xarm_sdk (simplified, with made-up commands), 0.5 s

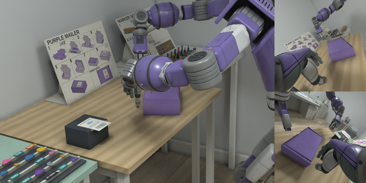R 550 -128 917, 1 -3 -100, -27 96 -3, 19, tips 15 31 124, 24 64 125, 6 65 125, -10 40 66. L 452 231 911, 6 -27 -96, -52 81 -26, 46, tips 15 -16 124, 24 -77 125, 6 -77 125, -10 -40 66. Base. Camera -145 1705 1548, 35 -87 -36, -93 -35 -5
right.set_servo_cartesian([550.0, -128.4, 917.0, -178.1, 0.2, -164.2])
right.set_gripper_position(165)
right.move_thumb(15.4, 30.8, 123.9)
right.move_index(23.7, 64.4, 125.4)
right.move_middle(6.1, 64.6, 124.8)
right.move_ring(-10.1, 40.4, 65.7)
left.set_servo_cartesian([451.6, 231.2, 911.4, -164.7, -5.5, -148.5])
left.set_gripper_position(407)
left.move_thumb(15.0, -16.3, 124.3)
left.move_index(23.9, -77.1, 125.4)
left.move_middle(6.4, -77.4, 125.2)
left.move_ring(-9.8, -40.2, 66.0)
base.move(0.0, 0.0, 0.0)

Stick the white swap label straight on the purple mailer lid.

right.set_servo_cartesian([550.4, -130.0, 917.5, -178.0, 0.1, -164.0])
right.set_gripper_position(193)
right.move_thumb(15.4, 28.6, 124.4)
right.move_index(23.9, 65.2, 125.6)
right.move_middle(6.1, 65.5, 125.0)
right.move_ring(-10.1, 40.5, 66.0)
left.set_servo_cartesian([495.6, 344.5, 923.3, -157.0, -1.7, -143.8])
left.set_gripper_position(404)
left.move_thumb(15.4, -16.6, 123.9)
left.move_index(23.4, -77.0, 125.8)
left.move_middle(6.4, -77.9, 124.9)
left.move_ring(-9.8, -40.2, 66.1)
base.move(0.1, -0.1, 0.0)
